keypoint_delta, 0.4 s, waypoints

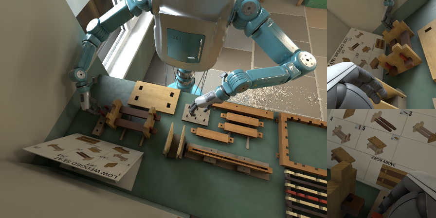R -402 779 373, 45 88 -14, -29 -1 -96, 0, tips 15 35 124, 16 56 125, 6 44 71. L 137 667 311, -7 99 -12, 97 10 23, 43, tips 15 -18 124, 21 -75 125, 4 -75 125. Base. Camera 860, -4 90 44, 100 5 0

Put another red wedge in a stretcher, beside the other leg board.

R501464500499500504497500496t501508498i501492497m500500496 L500500500505500502496499500t500500500i500501500m500501500 B500500500
